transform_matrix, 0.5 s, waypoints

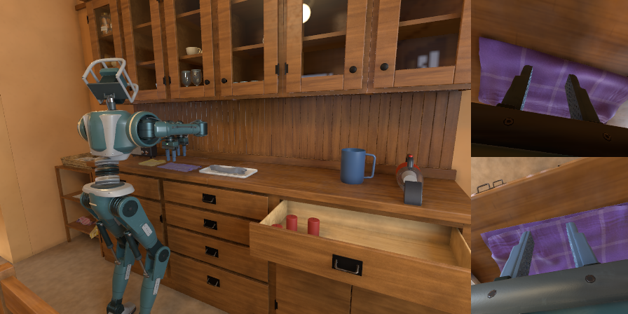R 393 -31 260, 0 1 -100, 4 100 1, 44. L 539 10 266, 0 0 -100, 1 -100 0, 44. Base. Camera -829 -1259 599, 84 50 -20, 51 -86 -3
right matrix: -0.999 0.042 0.003 0.393 0.042 0.999 0.006 -0.031 -0.003 0.006 -1.000 0.260; gripper: 0.044
left matrix: 1.000 0.007 0.004 0.539 0.007 -1.000 -0.001 0.010 0.004 0.002 -1.000 0.266; gripper: 0.044
base: 0.000 0.000 0.000

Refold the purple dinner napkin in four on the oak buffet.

right matrix: -0.999 0.042 0.004 0.394 0.042 0.999 0.007 -0.024 -0.004 0.008 -1.000 0.259
left matrix: 0.999 -0.045 0.004 0.539 -0.045 -0.999 -0.002 -0.001 0.004 0.002 -1.000 0.264
